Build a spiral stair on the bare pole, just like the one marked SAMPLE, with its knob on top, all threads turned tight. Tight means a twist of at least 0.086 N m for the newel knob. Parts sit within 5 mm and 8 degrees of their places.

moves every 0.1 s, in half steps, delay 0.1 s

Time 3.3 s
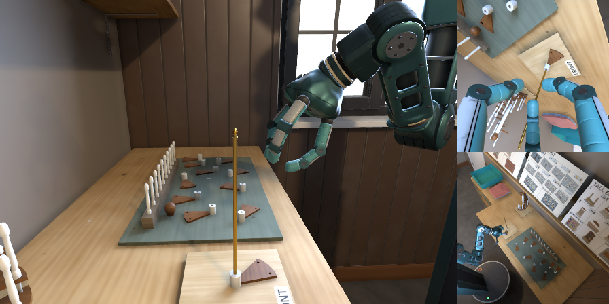C517 R524534359449585483542507409031t500476652i521512653m479512653e603527384

hold
B500500498
B500500491
B500500482
B500500472
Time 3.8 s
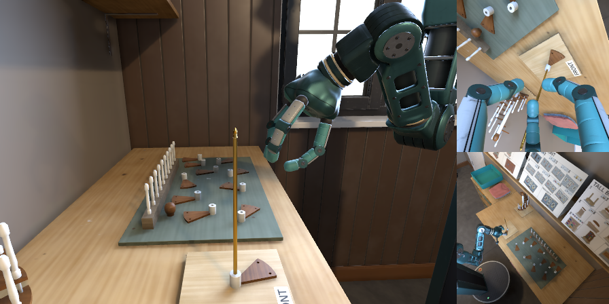C517 R524534360449585484540507409031t500476652i521512653m479512653e603527384

R500500502 B500500464
B500500456
R500500502 B500500449
B500500442
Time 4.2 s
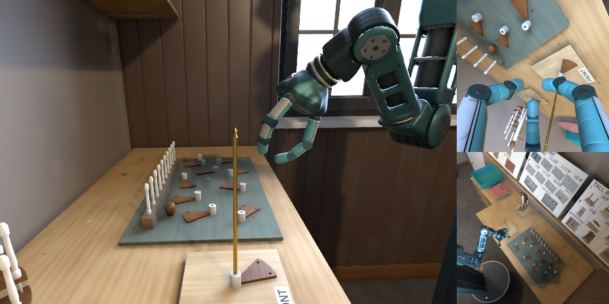C517 R522534373448585490530507405031t500476652i521512653m479512653e603527387

R500500502 B500500436
B500500431
B500500426
B500500422
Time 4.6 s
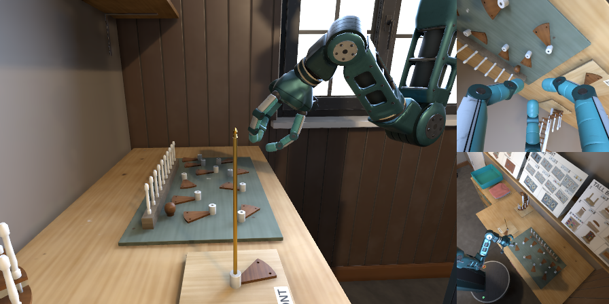C517 R521534391447585499513507401031t500476652i521512653m479512653e604527392

B500500419
B500500418
B500500417
B500500417
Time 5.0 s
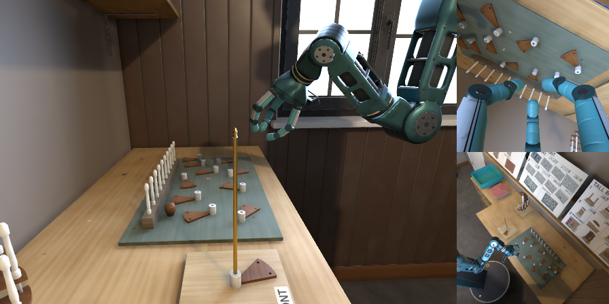C517 R526534420448585513487507401031t500476652i521512653m479512653e606527398

B500500418
B500500420
B500500424
B500500428
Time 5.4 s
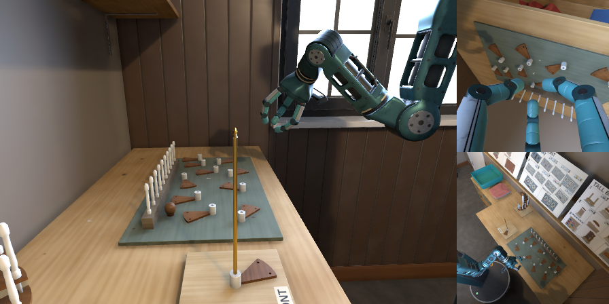C517 R538534444453585525463507407031t500476652i521512653m479512653e610527404

B500500433
B500500439
B500500446
B500500453
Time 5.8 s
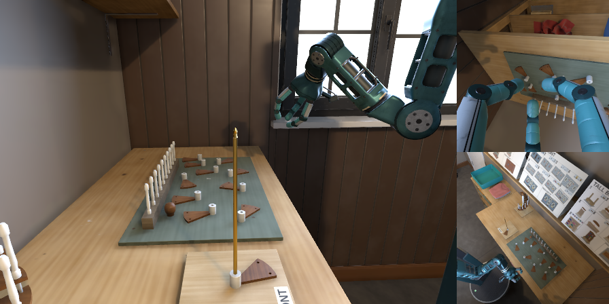C517 R549534459458585533448507415031t500476652i521512653m479512653e614527407

B500500460
B500500468
B500500477
R498500498 B500500487
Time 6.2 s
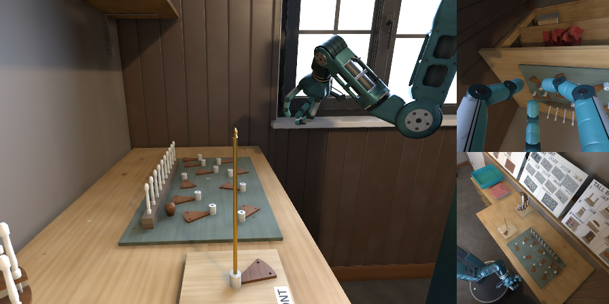C517 R560534469463585538437507423031t500476652i521512653m479512653e617527409

B501500495
B508500499
B519500501
B532500501
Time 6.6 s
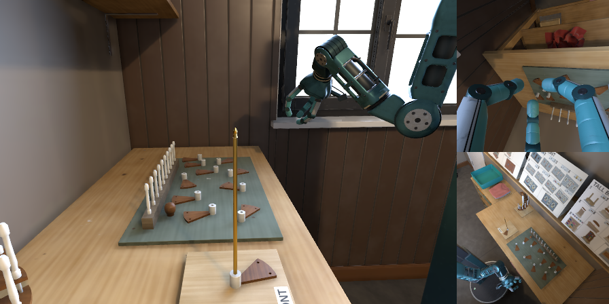C517 R561534472463584539435507424031t500476652i521512653m479512653e617527411

B544500501
B554500500
B560500500
B563500500
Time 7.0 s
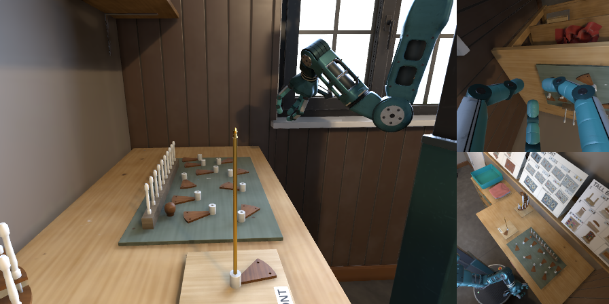C517 R556534492463584539436507424031t500476652i521512653m479512653e613527428

B564500500
B562500500
B557500500
B549500500
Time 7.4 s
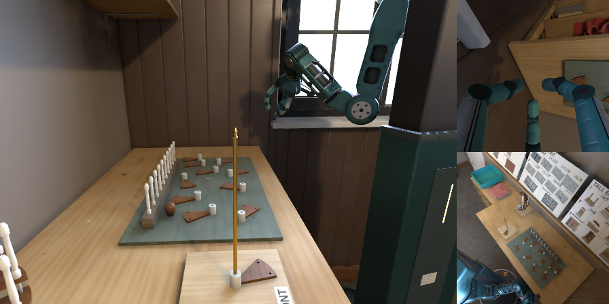C517 R549535518463585539436507424031t500476652i521512653m479512653e606527454

B539500500
B527500500
B514500500
B504500502
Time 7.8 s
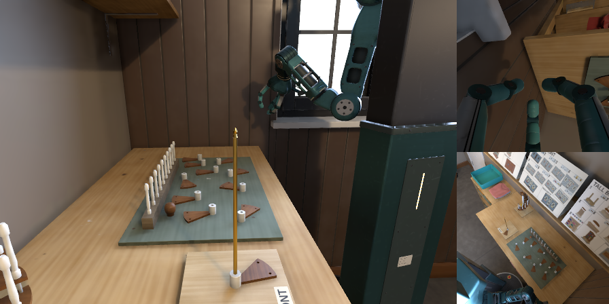C517 R546535534463585538436507424031t500476652i521512653m479512653e602527471

B499500508
B499500516
B500500524
B500500531
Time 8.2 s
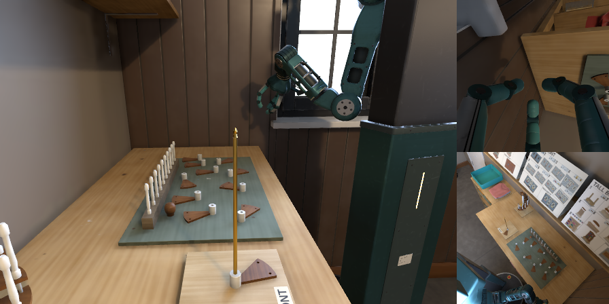C517 R544534530462584538438507422031t500476652i521512653m479512653e602527472

R496502502 B500500539
R498500498 B500500546
B500500552
B500500558
